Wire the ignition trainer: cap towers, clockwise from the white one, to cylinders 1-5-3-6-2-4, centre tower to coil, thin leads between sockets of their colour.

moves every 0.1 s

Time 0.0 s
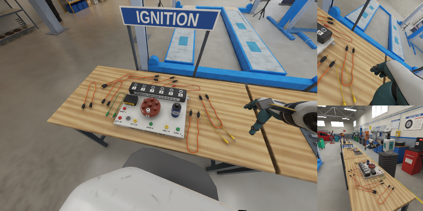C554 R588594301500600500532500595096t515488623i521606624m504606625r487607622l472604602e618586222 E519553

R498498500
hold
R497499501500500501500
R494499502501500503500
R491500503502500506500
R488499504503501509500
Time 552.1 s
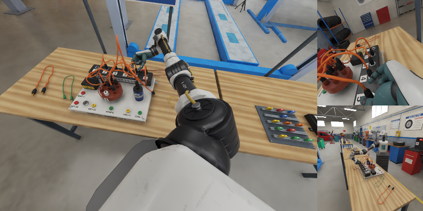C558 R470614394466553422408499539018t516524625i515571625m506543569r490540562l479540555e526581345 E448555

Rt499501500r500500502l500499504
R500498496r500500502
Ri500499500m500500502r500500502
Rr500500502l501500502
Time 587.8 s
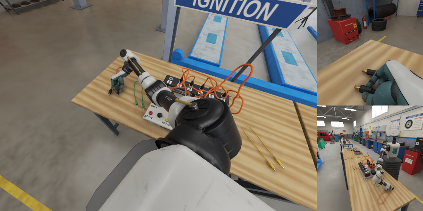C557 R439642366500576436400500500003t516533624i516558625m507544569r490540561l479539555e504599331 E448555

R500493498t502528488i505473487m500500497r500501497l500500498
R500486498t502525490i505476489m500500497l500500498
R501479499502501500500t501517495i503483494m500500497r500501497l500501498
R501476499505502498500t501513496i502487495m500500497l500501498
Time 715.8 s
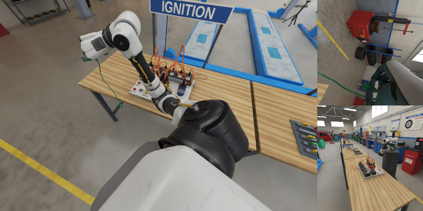C556 R430567359441555559430500429002t517534606i518557608m506545562r490543556l478542551e508605329 E450555

B468496484
B457495478
B448494474
B441494470
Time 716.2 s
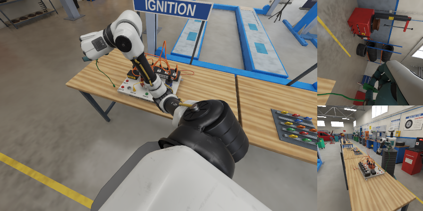C556 R431565358441555559430500429002t517534606i518557608m506545562r490543556l478542551e505605331 E450555

B437494468
B434493466
B434493466
B435493466
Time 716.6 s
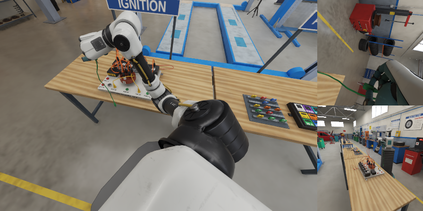C556 R430566358441555559430500429002t517534606i518557608m506545562r490543556l478542551e507605329 E450555

B437493467
B442494470
B450495475
B460496479
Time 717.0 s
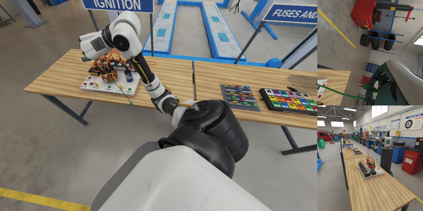C556 R430565359440554559430500429002t518534606i518557608m506545562r490543556l478542551e502605331 E450555

B470496484
B480497489
hold
B499494490
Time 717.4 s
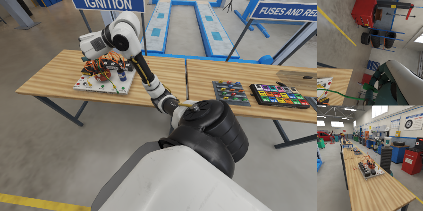C556 R429566359440555559430500429002t517534606i518557608m506545562r490543556l478542551e505605329 E450555

B501484476
B499472458
B498464445
B497460438
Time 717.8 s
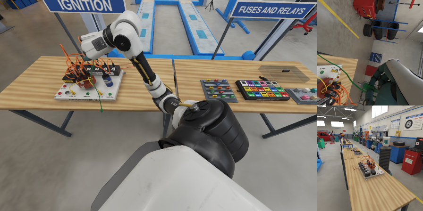C556 R431566359441555559429500429002t517534606i518557608m506545562r490543556l478542551e510605330 E450555

B498460439
B498466448
B499476462
B499489481
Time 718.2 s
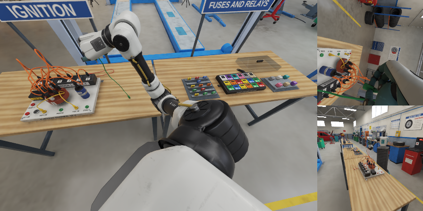C556 R430566358440555559430499429002t518534606i518557608m506545562r490543556l478542551e504605326 E450555

hold
hold
hold
hold
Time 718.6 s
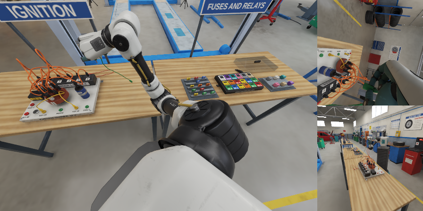C556 R430566358441555559430500429002t518534606i518557608m506545562r490543556l478542551e506605329 E450555

hold
hold
hold
hold
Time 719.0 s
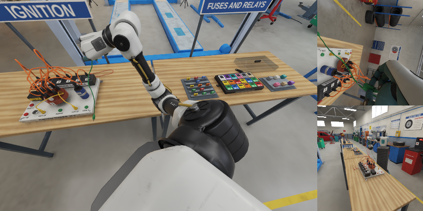C556 R430566359441555559430500429002t518534606i518557608m506545562r490543556l478542551e507605328 E450555

hold
hold
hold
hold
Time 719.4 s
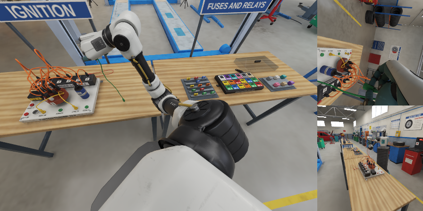C556 R430566359441555559430500429002t518534606i518557608m506545562r490543556l478542551e507605329 E450555

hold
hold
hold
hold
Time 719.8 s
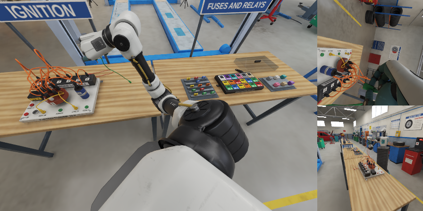C556 R430566359441555559430500429002t518534606i518557608m506545562r490543556l478542551e507605329 E450555

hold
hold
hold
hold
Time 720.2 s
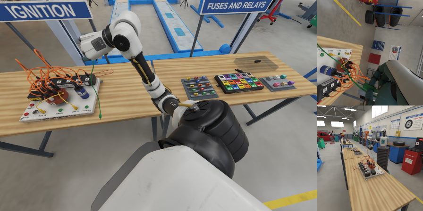C556 R430566359441555559430500429002t518534606i518557608m506545562r490543556l478542551e507605329 E450555

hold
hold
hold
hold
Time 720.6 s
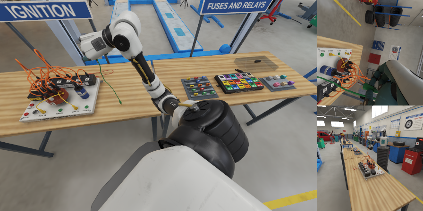C556 R430566359441555559430500429002t518534606i518557608m506545562r490543556l478542551e507605329 E450555

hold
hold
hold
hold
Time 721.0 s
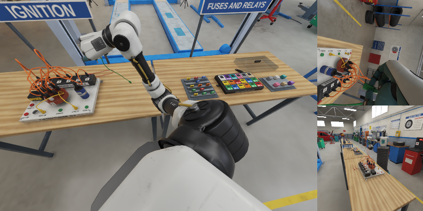C556 R430566359441555559430500429002t518534606i518557608m506545562r490543556l478542551e507605329 E450555

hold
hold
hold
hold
